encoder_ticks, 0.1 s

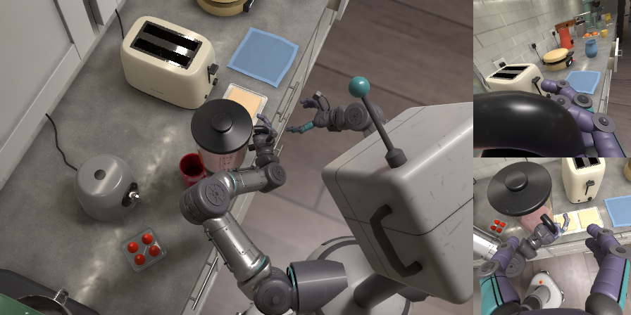R joints 163 -15 20 79 48 -43 39, 386 83 416, 42 65 -64, 81 -59 -6, 66, tips 0 -39 96, 8 38 97, -8 38 97. L joints 120 36 42 119 -2 73 15, 467 149 279, 100 0 -2, -1 -93 -38, 0, tips 0 -5 90, 8 23 32, -8 25 30. Torso joints 457. Camera -180 317 1519, 40 -7 -92, -11 -99 3
3908,1882,2273,2944,2590,1554,2496,66,0,-39,96,8,38,97,-8,38,97,3408,2455,2531,3398,2027,2878,2220,0,0,-5,90,8,23,32,-8,25,30,457

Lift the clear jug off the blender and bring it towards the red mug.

3902,1797,2254,2846,2522,1521,2668,66,0,-39,96,8,38,97,-8,38,97,3396,2397,2551,3422,2022,2880,2215,0,0,-7,88,8,-8,13,-8,-9,13,457
